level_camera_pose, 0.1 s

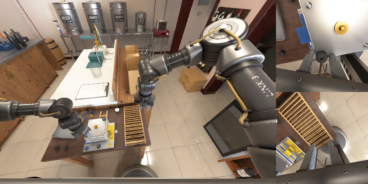R 38 495 334, 0 100 0, 97 0 -26, 30. L -350 649 227, 0 100 0, 95 0 -31, 36. Base. Head 0 46. Camera 1616, 0 72 70, 100 0 0
R509624333500600500597500474030 L412662307500600500595500469036 B500500500 E500500

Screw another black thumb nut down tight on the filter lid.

L412662307500600500594500466003
